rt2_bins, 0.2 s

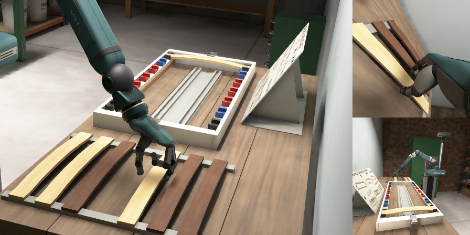R -164 -639 45, -26 0 -97, -1 -100 0, 32, tips 15 14 124, 15 79 125, 6 44 74. Base. Camera -1162 -934 649, 89 22 -40, 27 -96 7

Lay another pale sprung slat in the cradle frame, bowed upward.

0 128 128 121 128 128 128 188 128 132 128 128 124 128 128 128 128 128 128 128
